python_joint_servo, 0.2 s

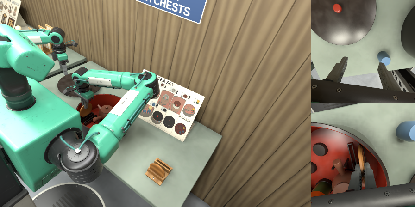R joints 99 -5 -103 101 -84 75 104, 398 161 118, 1 0 -100, 0 100 0, 7. L joints 103 78 -92 123 98 -97 25, 445 394 230, 0 -1 -100, -34 -94 0, 66. Torso joints 624. Base. Camera -119 -559 929, 67 35 -66, 57 -81 15
right.servo_j([1.734, -0.094, -1.799, 1.762, -1.463, 1.301, 1.819])
right.gripper.move(0.007)
left.servo_j([1.806, 1.367, -1.606, 2.144, 1.716, -1.701, 0.444])
left.gripper.move(0.066)
torso.move(0.624)
base.move(0.000, 0.000, 0.000)

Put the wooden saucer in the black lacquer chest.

right.servo_j([1.735, -0.091, -1.799, 1.765, -1.463, 1.301, 1.819])
right.gripper.move(0.000)
left.servo_j([1.805, 1.363, -1.605, 2.147, 1.717, -1.700, 0.451])
